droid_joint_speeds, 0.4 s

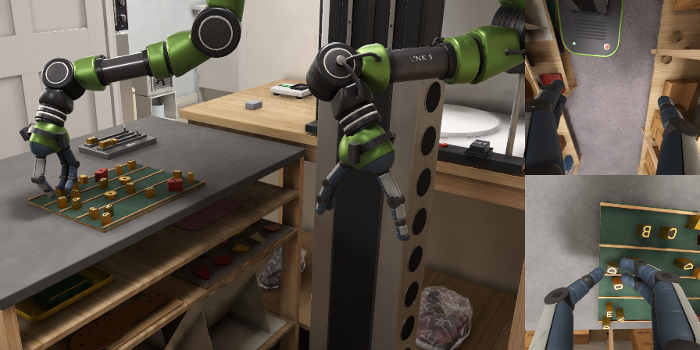R joints 47 2 77 36 -65 105, 395 -479 54, -6 -2 -100, -95 -30 6, 22, tips 0 -20 146, 12 19 146, -12 19 146. L joints -35 -32 118 -34 -109 -60, 224 189 138, 0 0 -100, 0 100 0, 126, tips 0 75 145, 12 -74 147, -12 -74 147. Torso joints 838. Base. Camera 955 642 533, -69 -63 -36, -68 74 0

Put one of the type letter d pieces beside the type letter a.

[0.01, 0.01, -0.05, 0.01, 0.02, -0.03, 0.83, 0.000, 0.000, 0.000, 0.000, 0.000, 0.000, 0.000, 0.000, 0.000, 0.00, 0.00, 0.00, 0.00, 0.00, 0.00, 0.00, 0.000, 0.000, 0.000, 0.000, 0.000, 0.000, 0.000, 0.000, 0.000, 0.000, 0.000, 0.000, 0.000]
